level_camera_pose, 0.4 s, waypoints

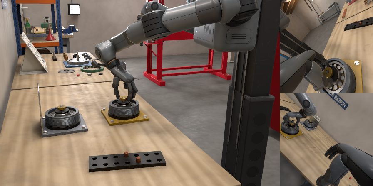R -31 225 1640, 0 100 0, -88 0 -47, 71, tips 17 3 124, 28 90 125, 6 90 125, -13 40 67. L -70 398 1209, 0 100 0, -90 0 43, 40, tips 16 -19 124, 26 -75 125, 6 -75 124, -13 -40 66. Camera 492, 0 30 95, 100 0 0
R492556660500600500412500453071t500500500i500500500m500500500r500500500 L482600552500600500410500543040t500500500i500500500m500500500r500500500

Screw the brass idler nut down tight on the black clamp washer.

R492556660500600501412500453071i500500499 L482600552500600500407500463040t500501500
